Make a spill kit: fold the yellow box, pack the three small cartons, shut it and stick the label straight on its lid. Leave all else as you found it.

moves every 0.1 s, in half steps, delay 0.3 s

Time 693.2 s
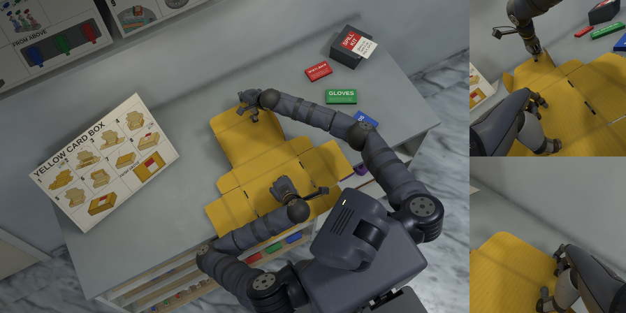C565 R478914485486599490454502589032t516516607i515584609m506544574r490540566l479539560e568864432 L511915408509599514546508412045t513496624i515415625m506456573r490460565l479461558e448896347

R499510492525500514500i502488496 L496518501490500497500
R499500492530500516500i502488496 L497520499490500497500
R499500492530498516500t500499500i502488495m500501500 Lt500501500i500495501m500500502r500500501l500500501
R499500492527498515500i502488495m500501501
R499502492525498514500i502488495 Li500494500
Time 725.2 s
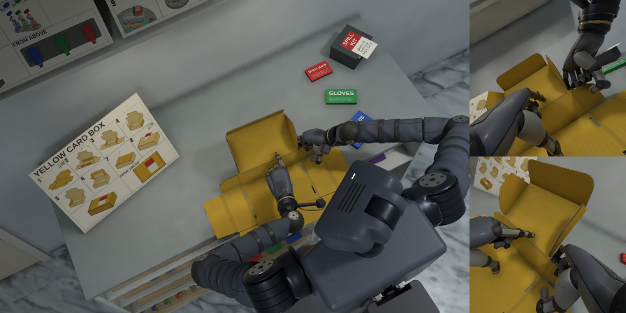C565 R526907437474592470427502568030t516515607i516578607m506543574r490540566l479539560e632840421 L506907424493577564525563427078t513518618i515395624m506456575r490460566l479461559e450865332

hold
hold
hold
hold
Rm500502503
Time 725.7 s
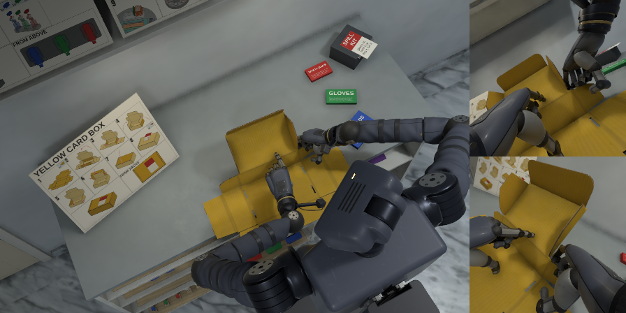C565 R526908437474592470427502568030t516515607i516578607m506543574r490540566l479539560e632840421 L506907424493577564525563427078t513518618i515395624m506456575r490460566l479461559e450865332

Rr501500500
Ri502487496m501502503
hold
hold
hold
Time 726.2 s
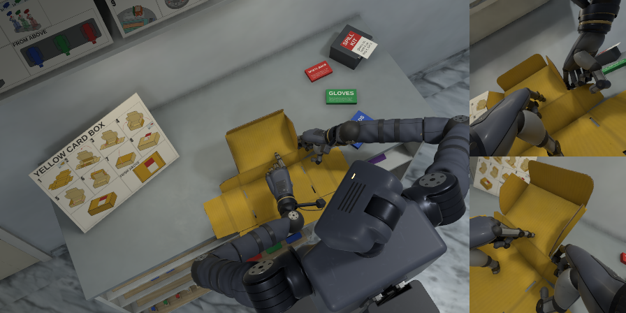C565 R526908437474592470427502568030t516515607i516578607m506543574r490540566l479539560e632840421 L506907424493577564525563427077t513518618i515395624m506456575r490460566l479461559e450865332

hold
Rr499500500
hold
hold
hold
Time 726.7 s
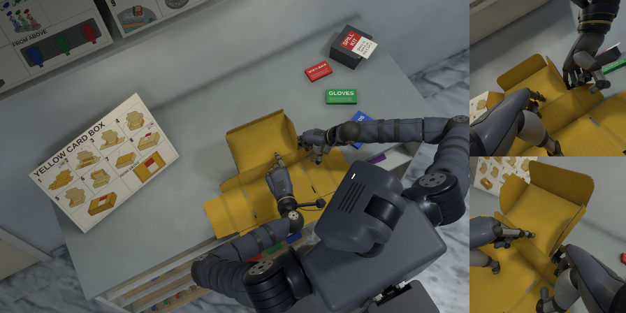C565 R526907436474592470427502568030t516515607i516578607m507543574r491540566l479539560e632840421 L506907424493577564525563427077t513518619i515395624m506456575r490460566l479461559e450865332

hold
hold
Rm499502503
hold
hold
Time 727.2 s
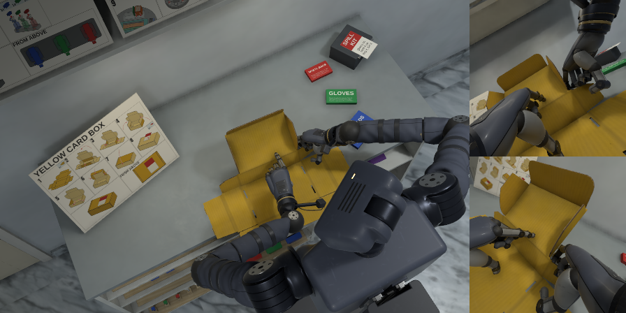C565 R526907436474592470427502568030t516515607i516578607m507543574r490540566l479539560e632840421 L506907424493577564525563427077t513518619i515395624m506456575r490460566l479461559e450865332

hold
hold
Rr501500500
hold
Rm501501503
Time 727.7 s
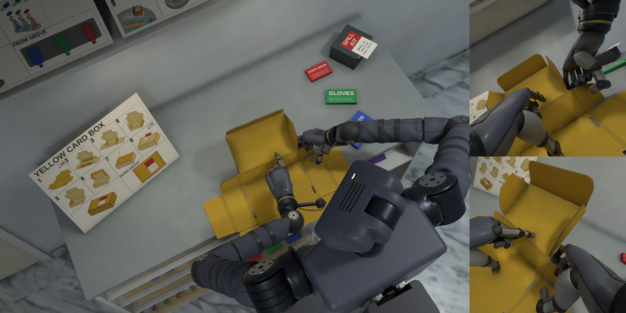C565 R526908437474592470427502568030t516515607i516578607m506544574r490540566l479539560e632840421 L506907424493577564525563427077t513518618i515395624m506456575r490460566l479461559e450865332

hold
Ri502488496
hold
Rr499500499
hold
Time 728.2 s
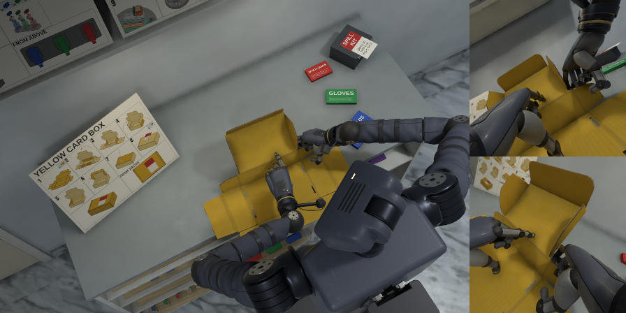C565 R526907436474592470427502568030t516515607i516578607m507544574r491540566l479539560e632840421 L506907424493577564525563427077t513518619i515395624m506456575r490460566l479461559e450865332

hold
hold
Rm499501504
Rr500500501
hold
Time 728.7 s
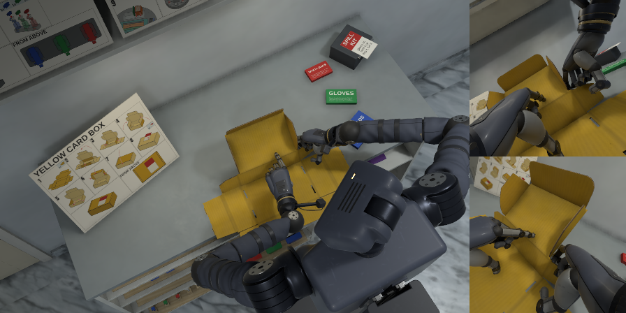C565 R526907436474592470427502568030t516515607i516578607m507544574r490540566l479539560e632840421 L506907424493577564525563427077t513518619i515395624m506456575r490460566l479461559e450865332

hold
Rm500502503
hold
hold
hold
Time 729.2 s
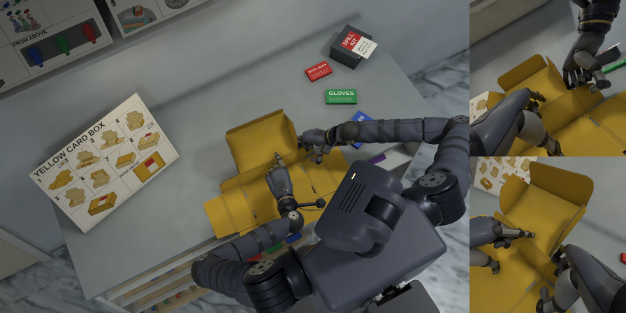C565 R526907437474592470427502568030t516515607i516578607m506543574r490540566l479539560e632840421 L506907424493577563525563427077t513518619i515395624m506456575r490460566l479461559e450865332

hold
Rr501500499
hold
hold
hold
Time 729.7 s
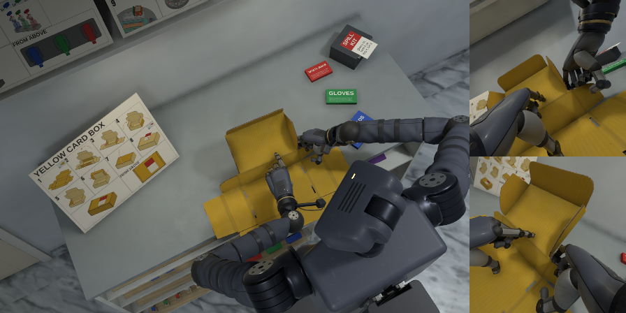C565 R526907436474592470427502568030t516515607i516578607m506543574r490540566l479539560e632840421 L506907424493577563525563427077t513518619i515395624m506456575r490460566l479461559e450865332

Rm501501503
Rr499500500
hold
hold
hold
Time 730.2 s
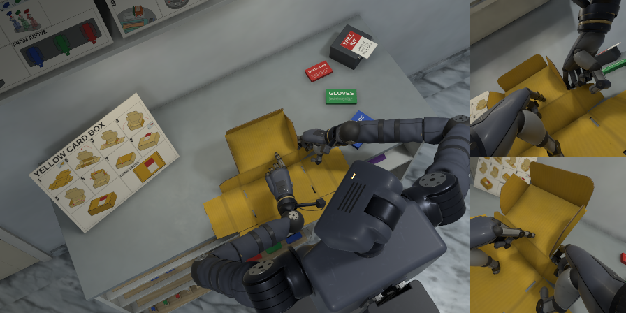C565 R526907436474592470427502568030t516515607i516578607m506543574r491540566l479539560e632840421 L506907424493577563525563426077t513518619i515395624m506456575r490460566l479461559e450865332

hold
Rm499501503
hold
hold
R499508496496498500500t500499501i502490499 L493522503502496499500
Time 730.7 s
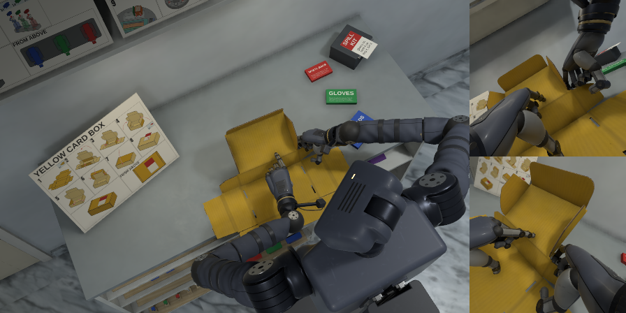C565 R526907436474592470427502568030t516515607i516578607m507543574r490540566l479539560e632840421 L506907424493577563525563427077t513518619i515395624m506456575r490460566l479461559e450865332

R500500504498500501500t499494509i501496515 L494520500508496503500
R500498504499504498500t500487516i501504521 L497518497515496505500
R502500499500508496500t499477513i502513515m500500499 L498518494522496507500
R499500498500510494500t499480506i502514504m500499498 L501516491527498509500i501495499
R499500498500510494500t502488501i499518498m500499498 L503516490530498510500i501488498
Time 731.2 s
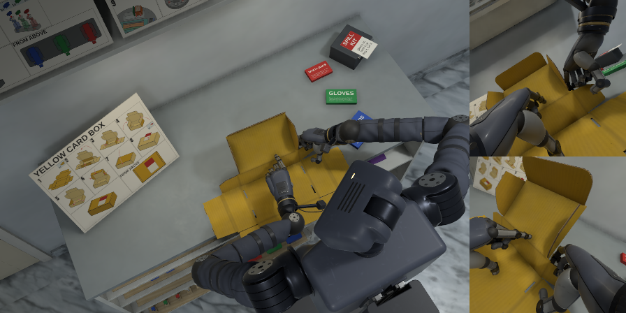C565 R526907437474592470427502569034t515512613i516578618m506544577r490540566l479539560e632840421 L505907423491574567525566430073t515518619i514404626m506456575r490460566l479461559e450866331

R499500498500510494500t501496500i498516497 L500518496528498511500i501488497e522512502
R500502500500510494500t500498499i497512496 L499520498523498509500i501492498
R499502498500510494500i498506498 L498520505515498507500
R499502498500510494500 L497522510510498505500
R501502497498512494500t500499500i500503499
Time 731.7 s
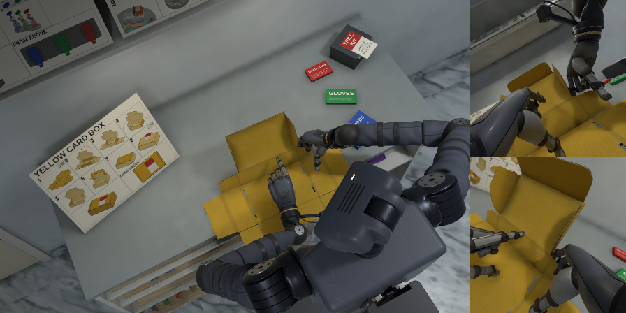C565 R526906435477593473434506575069t516489623i516604624m506543575r490540566l479539560e632842419 L506905420487559580520580444071t515513621i515397624m506456575r490460566l479461559e453868329

R499502498498512494500
R499502498499510492500
R499502498500510494500i500498500
R500502500i500497501
R502502499i500496501
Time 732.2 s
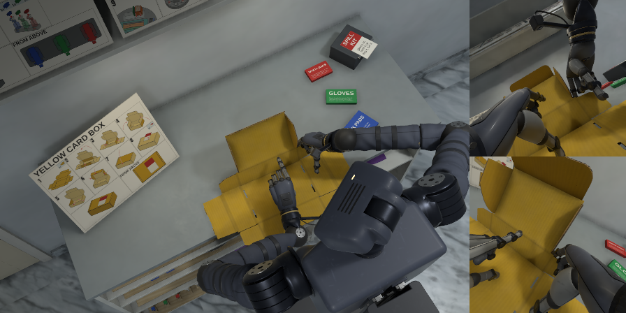C565 R527906434479594475443509582074t515487623i515609622m506543575r490540566l479539560e631844418 L507905419486556582519582447072t515512621i515394624m506456575r490460566l479461559e454868329

R503502501499500498500i500496502
R503502501
R502502499i500495502
R504504499
R506506498i500495502
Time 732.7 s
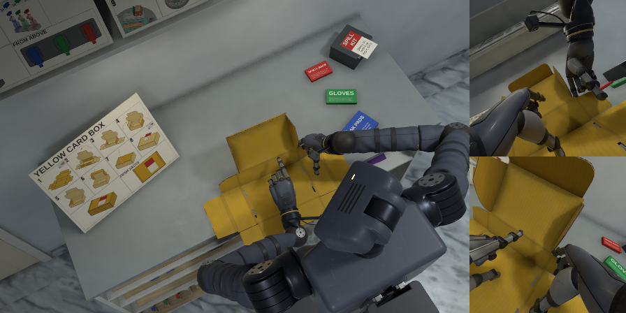C565 R527906433481595476446511584073t515488623i515609622m506543575r490540566l479539560e630845418 L507905419486556582519582447072t514512621i515394624m506456575r490460566l479461559e454868329

R506506500i500495501
hold
hold
R501506504
Ri500497501
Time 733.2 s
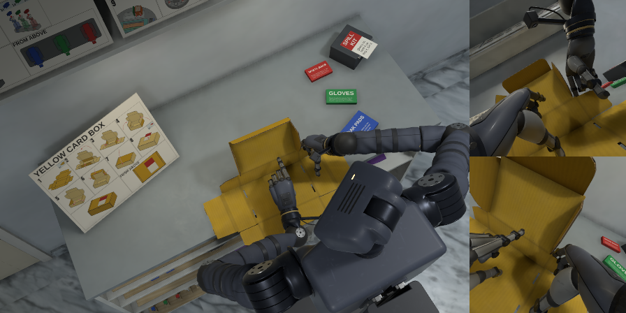C565 R528905431481595476446510584071t515488623i516605624m506543575r490540566l479539560e631845418 L507905419486556582519582447072t515512621i515394624m506456575r490460566l479461559e454868329

Ri500495502
Ri499493502
Ri499491502
Ri499492502
Ri500493502
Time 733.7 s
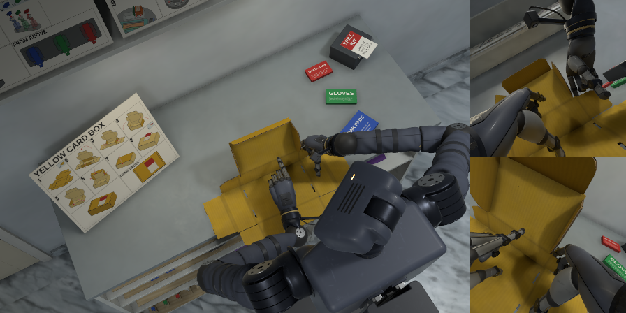C565 R528905431481595476446511584071t515488623i516604624m506543575r490540566l479539560e631845418 L507905419486556582519582447072t515512621i515394624m506456575r490460566l479461559e454868329

Ri500494502
Ri500494501
hold
hold
Ri499498500
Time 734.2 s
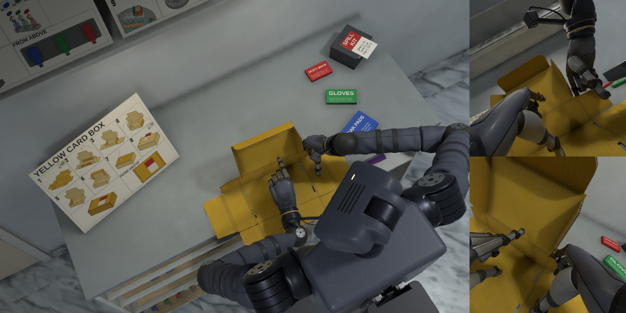C565 R528905431481595476446511584067t515488623i515597626m506543575r490540566l479539560e631845418 L507905419486556582519582447072t514512621i515394624m506456575r490460566l479461559e454868329

hold
hold
hold
Ri500497501
hold
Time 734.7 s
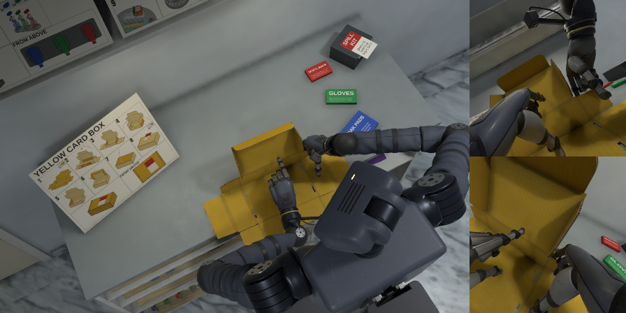C565 R528905431481595475446511584066t515488623i515596626m506543575r490540566l479539560e631845418 L507905419486556582519582447072t515512621i515394624m506456575r490460566l479461559e454868329

hold
hold
Ri501496501
Ri501497501
hold
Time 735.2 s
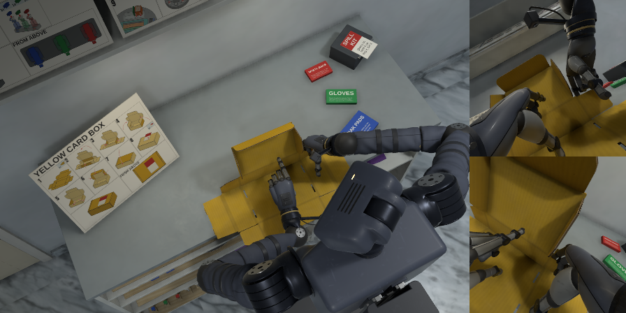C565 R528905431481595476446511584067t515488623i515596626m506543575r490540566l479539560e631845418 L507905419486556582519582447072t515512621i515394624m506456575r490460566l479461559e454868329

hold
Ri500498500
hold
Ri500499500
hold
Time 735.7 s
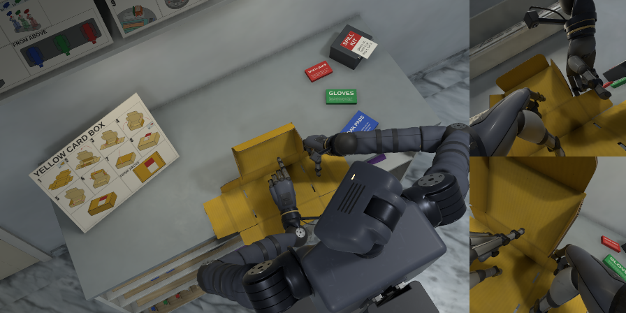C565 R528905431481595476446511584067t515488623i516596626m506543575r490540566l479539560e631845418 L507905419486556582519582447072t514512621i515394624m506456575r490460566l479461559e454868329

Ri499499500
R500502504
R502498499499498503500
R505494492
R508494486498498505500
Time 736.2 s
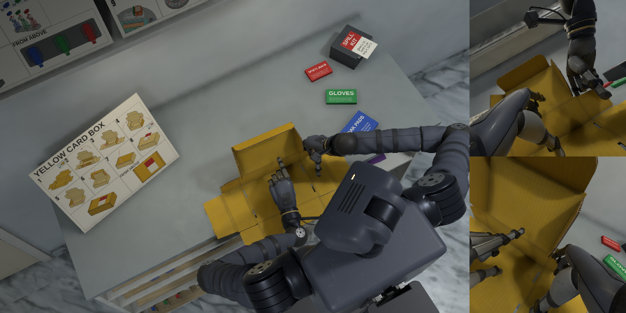C565 R528905431481595475446511584067t515488623i515597626m506543575r490540566l479539560e631845418 L507905419486556582519582447072t515512621i515394624m506456575r490460566l479461559e454868329

R508496488497500508500i501496501
R508500488497500508500
R508502488497500508500i501493502
R508504486497500508500 L494522513503498501500
R508504486497500508500i501488503 L493522515498498501500
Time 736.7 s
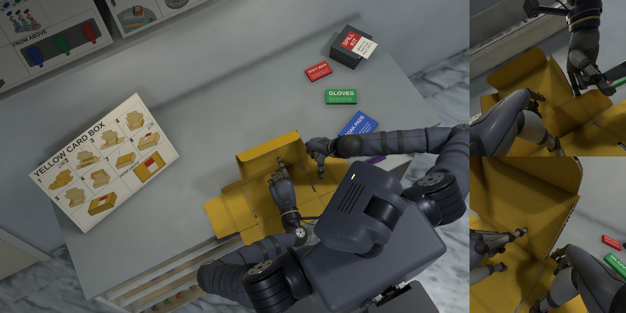C565 R530904428477594474445510583069t515488623i515601625m506543575r490540566l479539560e634844416 L507905419486556582519582447072t515512621i515394624m506456575r490460566l479461559e454868329

R509506484498500507500 L492524518495498498500
R507506485498500505500 L490524519490496497500
R506506483 L488524519485496495500i499502501
R504506483497498503500 L489526521483498494500
R504508483 L488526519481498494500i498505501
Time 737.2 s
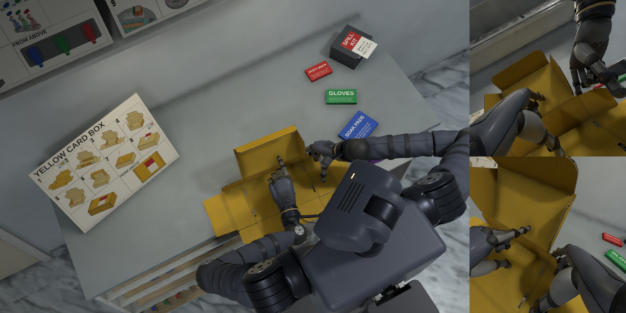C565 R532904425471592473446507584073t515488623i514608622m506543575r490540566l479539560e639844413 L507905420488561579521579442072t514511621i516392623m506456575r490460566l479461559e453868329

R504508481i503481505 L488528519480496493500i498506502
L487528518480496493500i498506502e498494516
L489528515480498493500i498506502
R499506487 L490524512485498495500i498506502
L492522507
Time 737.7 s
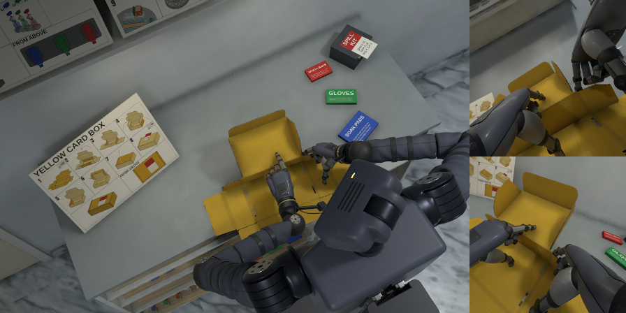C565 R533905424469591473446506584074t515488623i514610621m506543575r490540566l479539560e641844411 L506907423492575566526566429076t514516620i516392623m506456575r490460566l479461559e451866330

Ri503482505
hold
hold
Ri504483505
hold
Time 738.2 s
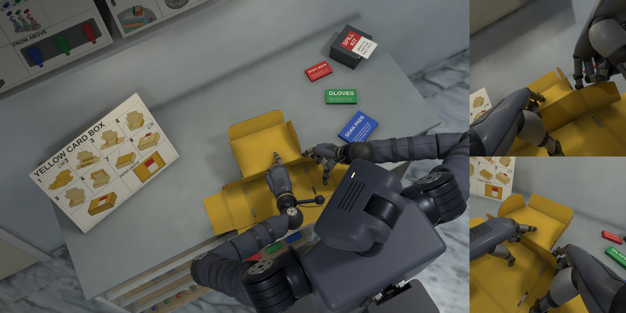C565 R533905423469591473446506584073t515488623i514608622m506543575r490540566l479539560e641844411 L505908424495581559527558423078t515519618i515395624m506456575r490460566l479461559e449865333

Li499503501
hold
hold
hold
Li499502501
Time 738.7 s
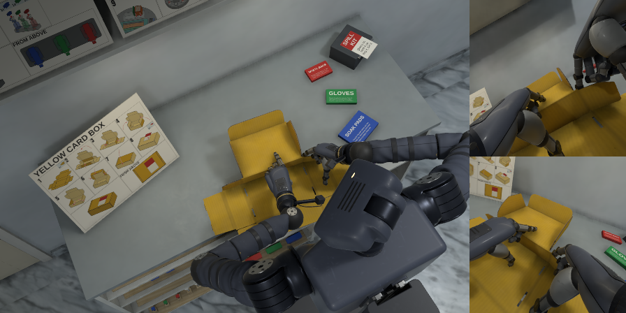C565 R534905423469591473446506584073t515488623i515608622m506543575r490540566l479539560e641844411 L505908424495581559527558423078t515519618i515395624m506456575r490460566l479461559e449865333

hold
hold
hold
Li499501500
hold
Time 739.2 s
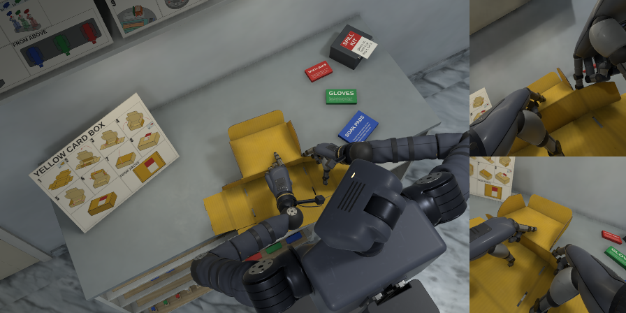C565 R534905423469591473446506584073t515488623i515608622m506543575r490540566l479539560e641844411 L505908424495581559527558423078t515519618i515396624m506456575r490460566l479461559e449865333

hold
Li499500500
Li499499500
hold
Li499500500
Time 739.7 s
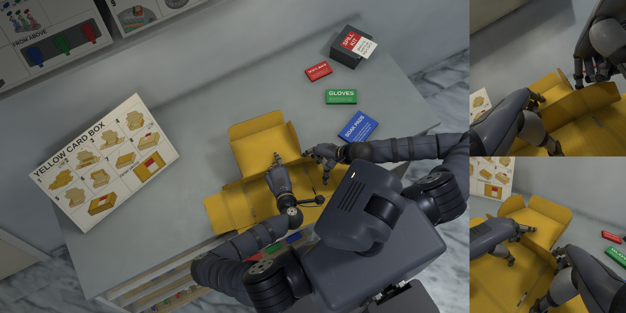C565 R534905423469591473446506584073t515488623i515608622m506543575r490540566l479539560e641844411 L505908424495581559527558423078t515519618i515396624m506456575r490460566l479461559e449865333

Li499500500
hold
hold
hold
Li500502501
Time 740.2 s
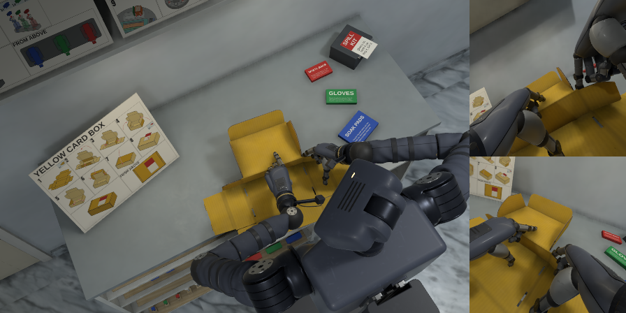C565 R534905423469591473446506584073t515488623i515608622m506543575r490540566l479539560e641844411 L505908424495581559528558423079t515519618i515394623m506456575r490460566l479461559e449865333

hold
hold
Li500502501
hold
Li500503501
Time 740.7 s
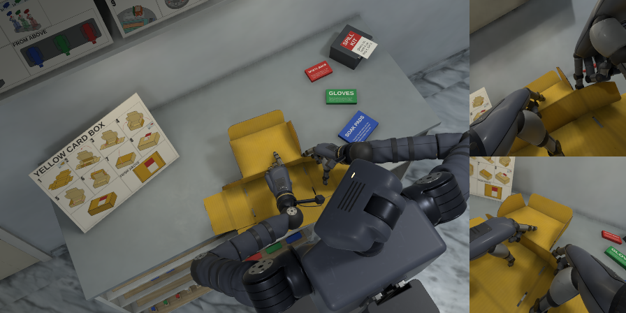C565 R534905423469591473446506584073t515488623i515608622m506543575r490540566l479539560e641844411 L505908424495581558528557423079t515519618i515393623m506456575r490460566l479461559e449865333

hold
hold
Li500502501
hold
hold
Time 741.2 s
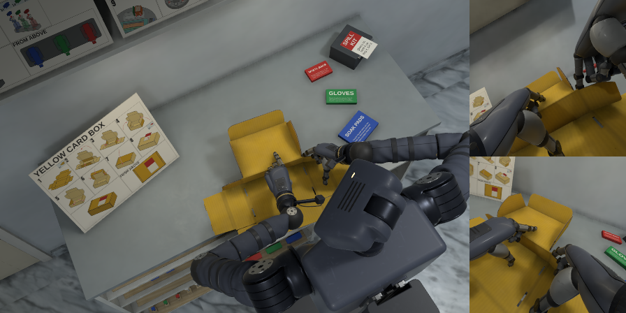C565 R534905423469591473446506584073t515488623i515608622m506543575r490540566l479539560e641844411 L505908424495581559528558423079t515519618i515394624m506456575r490460566l479461559e449865333

hold
hold
hold
Li500503501
hold
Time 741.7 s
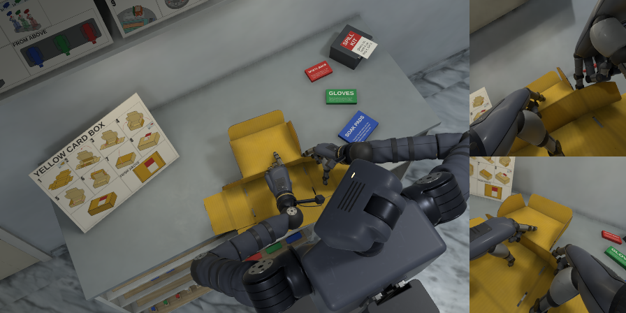C565 R534905423469591473446506584073t515488623i515608622m506543575r490540566l479539560e641844411 L505908424495581558528557423079t515519618i515394623m506456575r490460566l479461559e449865333

hold
hold
hold
L496518501
Li500504501
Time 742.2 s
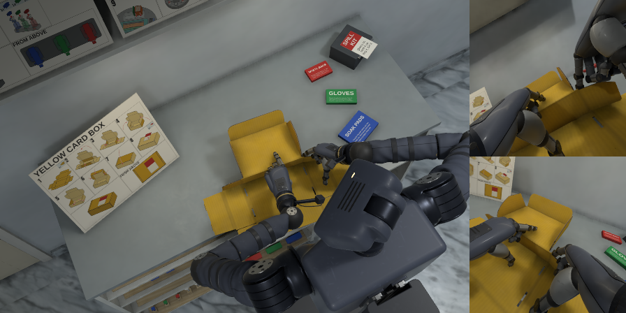C565 R534905423469591473446506584073t515488623i515608622m506543575r490540566l479539560e641844411 L505908424495581558528557423079t515519618i515394623m506456575r490460566l479461559e449865333

hold
hold
Lt503497502
hold
hold
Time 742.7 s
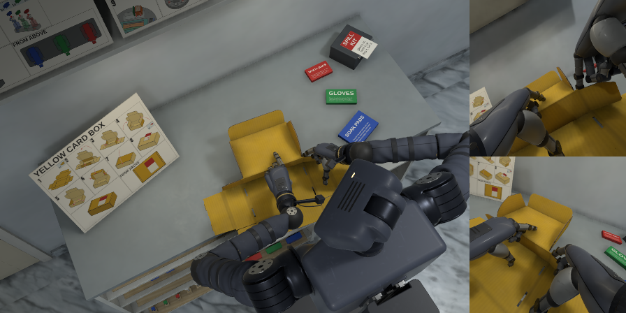C565 R534905423469591473446506584072t515488623i515608623m506543575r490540566l479539560e641844411 L505908424495581559528557423079t515519618i515394623m506456575r490460566l479461559e449865333

hold
hold
hold
hold
Li501505501
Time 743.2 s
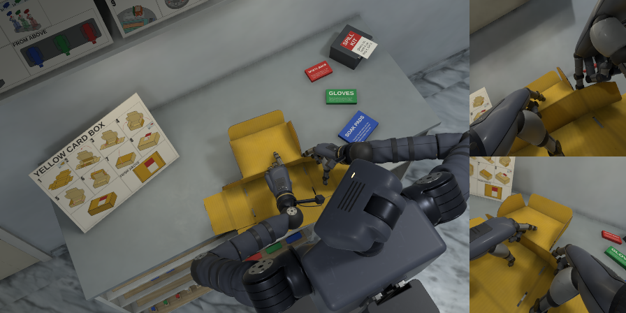C565 R534905423469591473446506584072t515488623i515608623m506543575r490540566l479539560e641844411 L505908425495581559528558423079t515519618i515394623m506456575r490460566l479461559e449865333

Li501506502
Li500507502
Li500509502
Li500510502
Li500510503
